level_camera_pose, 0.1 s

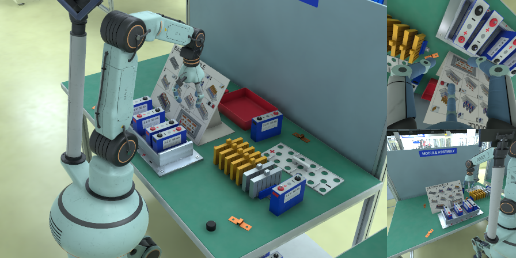R -6 912 1554, 0 100 2, -53 -2 85, 71, tips 0 -43 146, 38 22 146, -38 22 146. Base. Camera 1153, 0 56 83, 100 0 0
R498728638500600502447498585071t500500500i500500500m500500500 B500500500

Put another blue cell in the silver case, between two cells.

R511724643501600502447499585070i499500500
